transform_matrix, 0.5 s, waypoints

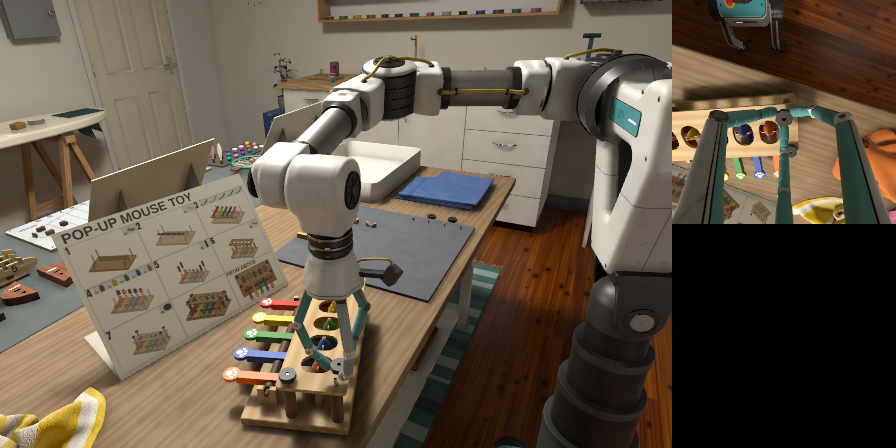R 445 199 127, -2 -1 -100, 50 87 -2, 22, tips 0 -18 198, 14 8 199, -15 9 198. Base. Camera 313 690 612, 23 -87 -44, -97 -23 -4
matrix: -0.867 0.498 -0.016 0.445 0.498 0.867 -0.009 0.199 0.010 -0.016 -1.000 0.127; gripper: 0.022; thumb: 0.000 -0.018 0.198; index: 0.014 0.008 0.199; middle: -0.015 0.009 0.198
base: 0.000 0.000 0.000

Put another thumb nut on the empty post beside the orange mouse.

matrix: -0.881 0.474 -0.010 0.447 0.474 0.881 0.000 0.206 0.009 -0.005 -1.000 0.124; gripper: 0.008; thumb: 0.000 -0.011 0.196; index: 0.003 0.002 0.195; middle: -0.004 0.002 0.195
